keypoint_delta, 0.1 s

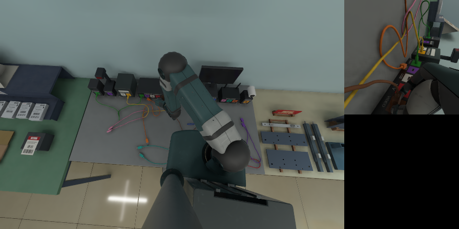R -68 860 460, 15 62 77, -99 7 14, 5, tips 12 33 123, 16 61 125, 7 45 63. Base. Head 9 69. Camera 903, 0 93 36, 100 0 0

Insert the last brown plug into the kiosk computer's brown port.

R500501506497501501507500499t504530487i506470485m500500500 B500500500
